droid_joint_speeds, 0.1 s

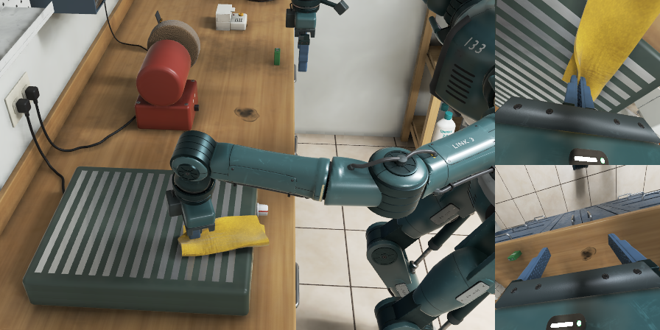R joints 101 51 -89 109 -80 97 -122, 428 -217 172, 0 0 -100, 0 100 0, 110. L joints 86 37 -79 45 -87 87 -152, 627 333 98, 9 -21 -97, -33 91 -23, 3. Torso joints 381. Camera 487 1044 818, 5 -78 -62, -100 -6 0

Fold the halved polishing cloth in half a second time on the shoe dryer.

[0.00, -0.01, 0.00, 0.00, 0.00, 0.00, 0.01, 0.00, 0.21, -0.28, -0.27, -0.10, -0.31, 0.28, 0.00, 0.95, 0.000]
